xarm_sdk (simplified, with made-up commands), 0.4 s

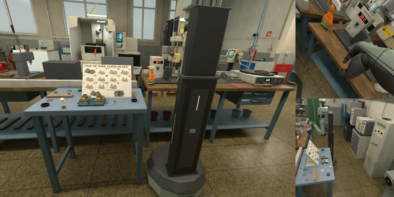R 378 -118 1001, 2 -7 -100, 94 35 0, 12, tips 20 34 149, 21 78 150, 8 52 90, -13 48 79. Base. Camera -1010 499 1320, 92 -16 -37, -15 -99 5
arm.set_servo_cartesian([378.3, -117.8, 1001.1, -179.8, 4.2, 110.5])
arm.set_gripper_position(88)
arm.move_thumb(19.8, 34.2, 148.8)
arm.move_index(20.6, 78.4, 150.5)
arm.move_middle(7.8, 52.1, 89.7)
arm.move_ring(-13.5, 48.4, 79.5)
base.move(0.0, 0.0, 0.0)

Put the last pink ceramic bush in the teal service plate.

arm.set_servo_cartesian([394.0, -22.5, 1002.9, -179.9, 3.9, 127.0])
arm.move_thumb(20.2, 33.9, 148.8)
arm.move_index(20.4, 78.2, 150.4)
arm.move_middle(7.7, 52.1, 89.7)
arm.move_ring(-13.5, 48.5, 78.8)
